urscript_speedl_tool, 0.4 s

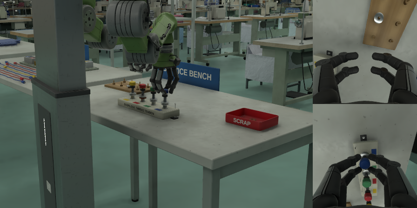R 31 389 1701, 0 100 0, -80 0 -60, 16, tips 18 -16 147, 18 16 146, -18 16 146, -18 -16 147. L -73 384 2052, 0 100 0, 58 0 82, 28, tips 18 22 130, 18 -22 131, -18 -21 130, -18 22 130. Base. Camera 1313, 0 25 97, 100 0 0

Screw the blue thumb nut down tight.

speedl(in_tool([0.000, 0.000, 0.001, -0.01, 0.00, -2.06]), a=5) # right
rq_move(223) # right
set_thumb([0.000, 0.000, 0.000]) # right
set_index([0.000, 0.000, 0.000]) # right
set_middle([0.000, 0.000, 0.000]) # right
set_ring([0.000, 0.000, 0.000]) # right
speedl(in_tool([0.000, 0.000, 0.000, 0.00, 0.00, 0.00]), a=5) # left
rq_move(198) # left
set_thumb([0.000, 0.000, 0.000]) # left
set_index([0.000, 0.000, 0.000]) # left
set_middle([0.000, 0.000, 0.000]) # left
set_ring([0.000, 0.000, 0.000]) # left
set_base([0.000, 0.000, 0.000])
